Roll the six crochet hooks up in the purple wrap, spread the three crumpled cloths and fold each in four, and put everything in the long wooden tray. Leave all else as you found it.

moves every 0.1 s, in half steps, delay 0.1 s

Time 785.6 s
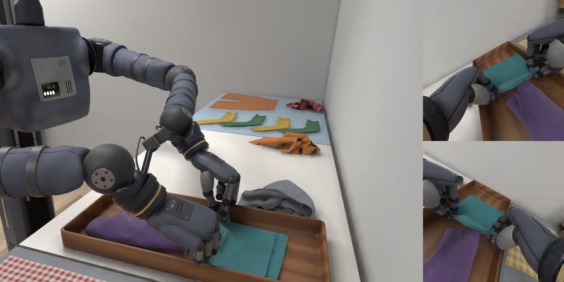C520 R499592359519596521596486475000t516538623i517553624m507545563r490543556l478542551e387551352 L507593387504596471407514533000t514461626i517447626m506455563r490457556l478458551e478540490

R496506502t501511496i502489496 L496506502t502484494i503515494m500501503r500501502l500501501
R495502502t501511497i502490497 L493500503t501493497i501506498m500502507r500502507l501501503
R492500501t500507498i501494498m500500502r500499502l500499501 L493500503t500505498i498493499m500501507r500502506l501503506
R492500501t500499500i500503500m499499507r500499504l501498505 L493500503t500500499i498497500m500501508l501502507
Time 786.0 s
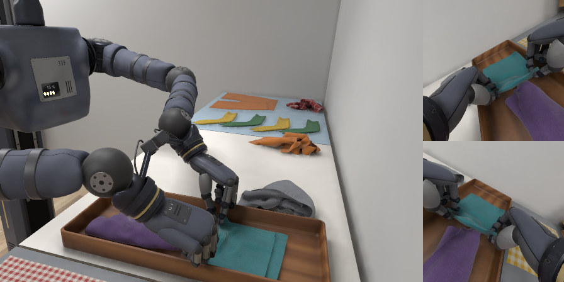C520 R498593360519596521596486475000t516537624i517554624m507545564r490542557l478541551e385551351 L506593388504596471407514533000t515463624i517445626m506456569r490459562l479461555e478540490

R492500501t499492501i498510501m499499506r500497507l500499506 L493500503t500509499i497488499m500500506r500500502
R493498503t499494501i498508501m499499508r500498508l501498507 L493498503t500504500i499494500m500501503r500500502
R495492502t499491501i498510501m500500505 L495494502t500509500i499491499m500500502r500500502
R496486502t500496500i499505500m500499504 L496486502t500503500i500497500r500500502l500500501
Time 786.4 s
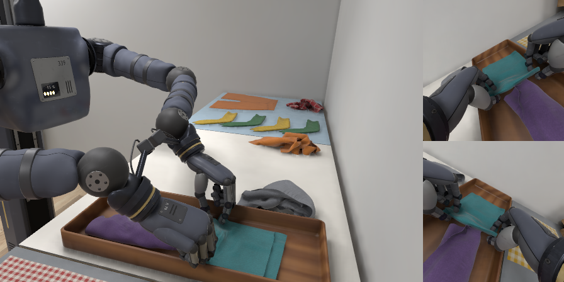C520 R497593360519596521596486475007t515531624i515563625m506544572r490540565l479539559e384551351 L505592388504596471407514533006t515468624i515438625m506457574r490459564l479461559e478540491

R496478502t501495500i500505500m500500502l500500501 L496480502t500505500i499495500r500500502
R495474502t501498500i500502500 L494474501t500504500i500496500
R495468502t500496500i500504500 L494466501t500505500i500495500e504476500
R493462503 L495460502
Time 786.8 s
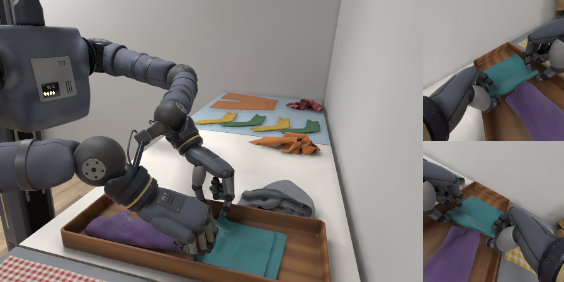C520 R496586360519596521596486475015t515526624i515568625m506544574r490540566l479539560e383549350 L504586388504596471407514533015t515474624i515432625m506457575r490459565l478461560e479537491

R493452503t500496500i500504500 L493454503t500504500i499496500
R494450501 L493452503
R496468502 L496468502i500499500
hold
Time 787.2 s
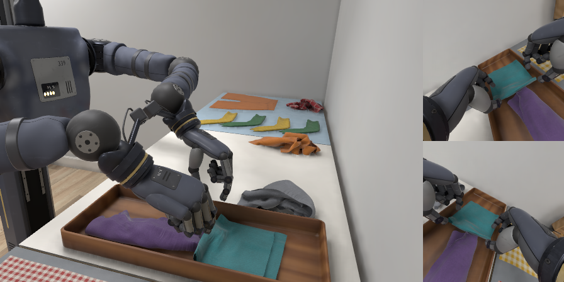C520 R494578361520596521596486475019t515523624i515571625m506544574r490540566l479539560e382546348 L502578389504596471407514533020t515477624i515429625m506457575r490459565l478461560e480533492

L500500500
hold
hold
hold
R525506493498500495500t500504500i500498500 L525506487495506493500t501498500i500501500
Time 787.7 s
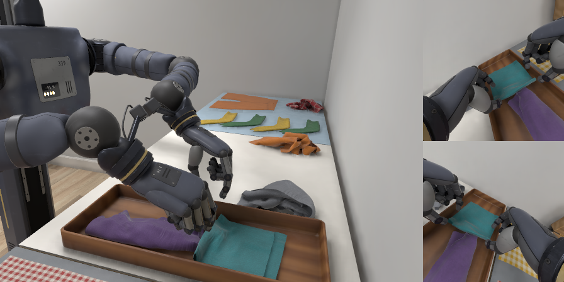C520 R495578361519596521596486475019t515523624i515571625m506544574r490540566l479539560e382546348 L502578389504596471407514533020t515477624i515429625m506457575r490459565l478461560e480533492

R553512486495500489500t500508499i500493499m500500498r500500499l500500499 L552514473489510490500t501493499i501506499m500500498r500500499l501500499
R563518485494502487500t500502500i500499500m501500500r500500501l501500500 L557520471488512488500t500495500i499504500m500500499r500500501l501500500e495514493
R558520488494502487500t500506499i500494499m500500499r500500499l501500499 L553518472487512486500t500496500i500503500
R550518489494500487500t500501500i500498500m500500501r500500501l500500501 L546516475486512484500t499498501i499502501m500500501
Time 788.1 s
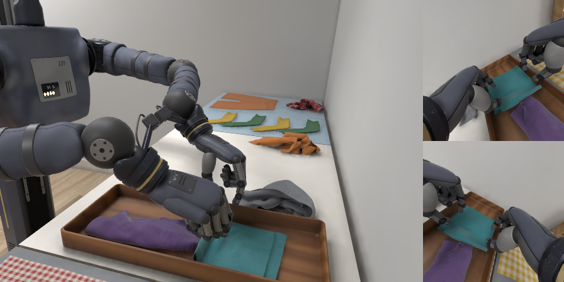C520 R506581358526595518595479475013t515528624i515567625m507543573r490540566l479539559e391549353 L513581383509593464411523538013t515472624i515433625m507457573r490459566l479461559e479536491

R543518488494500485500 L541520480487512486500t500497500i500504500
R539520489494502485500t501506499i501494499m500500499r500501499l500500499e522510515 L538522483487512486500t500496500i500504500
R535524491494502487500t500503501i500497501m500500501r500501500l501500500 L534524487488510488500t500498499
R531524491 L529526492492506492500t501493498i501507498m500500499r500500498l500500499
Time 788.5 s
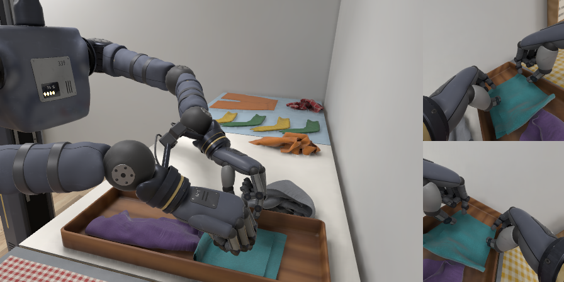C520 R516586355537592514591467476005t516533624i516562625m506543573r490541565l479539559e396551357 L523586378515588454418537544007t515469624i515437625m507457574r490459566l479461560e477542489

R527528492t499501501i499498501m500500501r500500501l500500501 L527528492t500501500i500501500m500499500r500501500l499500500
R523526492499500498500t500504499i500495499 L523526492t500497500i500504499m500500499r500500499l500500499
R515524495t501510497i502489497m500500497r500500498l500500498 L515524495t499502501i499499501m500500501r500500501l500500501
R508518499t500501500i500499500m499500500r500499500l501500500 L508518499t500499500i500502500l501500500
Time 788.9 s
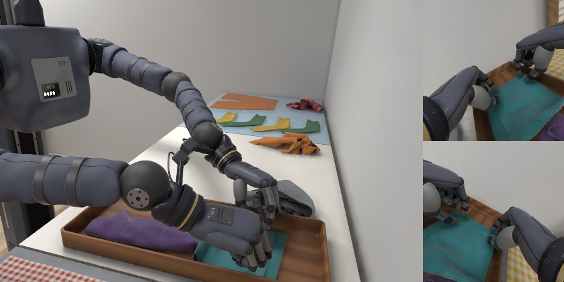C520 R521591353538592514591466477001t515535624i516559625m506543574r490541566l479539560e402553361 L527591377516587453419539544004t515467624i516440625m507457574r490460565l479461559e474545485

R503510501m500500501l501500500 L503510501t500492498i501508498m500500498r500500498l500499498
R500506500r500500501l500500501 L500506500t500499500i500501500m499500500r499500500l501500500
L500504500t501494498i501505498m500500498r500500499l500500499
R500502500 Lt500502501i500498501m500500501r500500501l500500501
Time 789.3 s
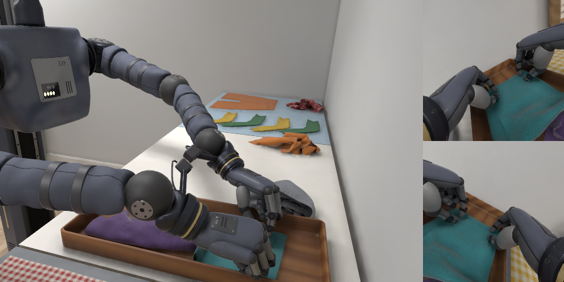C520 R522594353538591513591466477001t515535624i516559626m506543575r490540566l479539560e402554362 L528594377516587453419539544000t515463623i516444624m506457573r490460565l479461559e474546485

Rt500499500 Lt501495499i501505499m500500499r500500499l500500499
Lt501490497i502509497m500500497r500500497l501500497
Rt500498500 Lt499504501i499496501m500500501r500500501l500500501
Lt499506502
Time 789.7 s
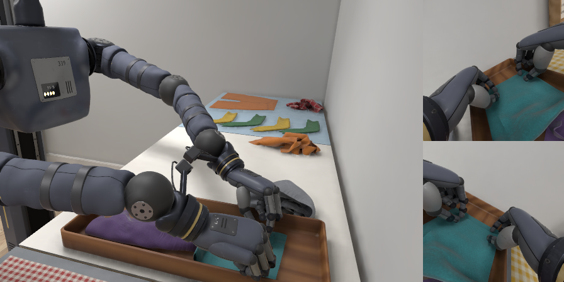C520 R522594353538591513591466477001t515535624i516559626m506543575r490540566l479539560e402554362 L528594377516587453419539544000t516459622i517448623m506457571r490460563l479461557e474546485

Lr500500502l500500502
Rt499498501 Lr500500501
R497502499
Rt499498501
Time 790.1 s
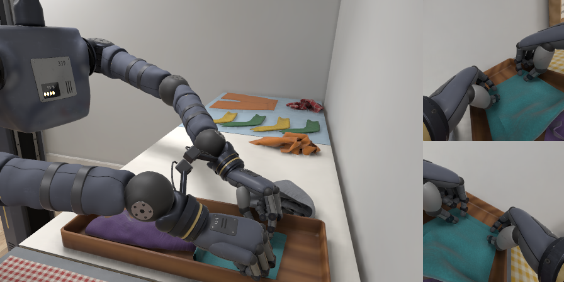C520 R522594353538591513591466477001t515535624i516559626m506543575r490540566l479539560e402554362 L528593377516587453419539544001t515465624i516441625m506457574r490460566l479461559e474546485

Lt500501500
Rt499496501 Lt500502500
hold
R500502500 Lt500502501
L500502500
R504504498t499495501 L502502499
R510504498 L507502497
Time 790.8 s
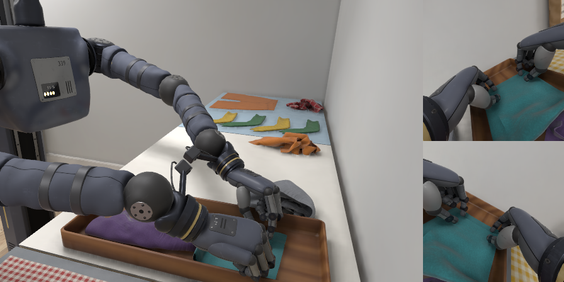C520 R522594353538591513591465477001t516535624i516559626m506543575r490540566l479539560e402554362 L528594377516587453419539544002t515466625i516441625m506457574r490460566l479461559e474546485

R514504496 L513502494
R515506495t498497500 L517504495t499501500
R517506495 L518504496
R518506496 L517502495
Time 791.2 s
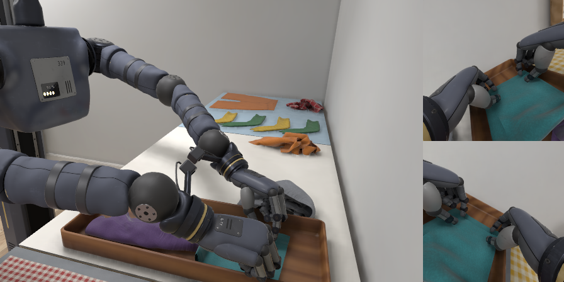C520 R524593352538591513591466477004t516532625i516559626m506543575r490540566l479539560e406554364 L531593376516587453419539544003t516466625i516441625m506457574r490460566l479461559e472546481

R514506498t498500500 L514502496
hold
L504502498t499500500
Rt499501500
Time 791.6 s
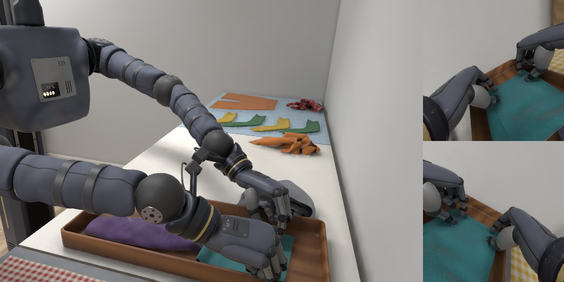C520 R526593352538592513591466477003t515533625i516559626m506543575r490540566l479539560e408553366 L533593375516587453419539544003t516466625i516441625m506457574r490460566l479461559e470545480

hold
R503506501 Lt498500499
hold
R508504499t498500500 L506504499
R514504496 L514502496t499500500
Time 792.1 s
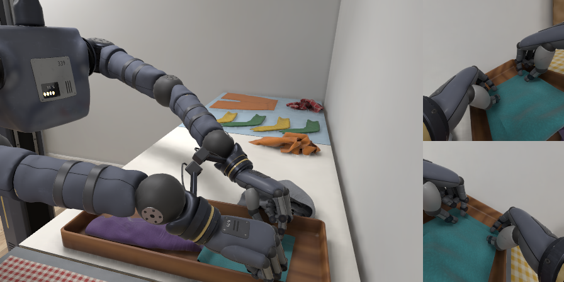C520 R527594352538592513591466477002t515534624i516559626m506543575r490540566l479539560e409553366 L533594375516587453419539544002t515466624i516441625m506457574r490460566l479461559e470546479

R517504495 L517502495
R517504495 L517502495
R518504496t499500500 L515504495t499500501
R516504497 L514504498e458498455
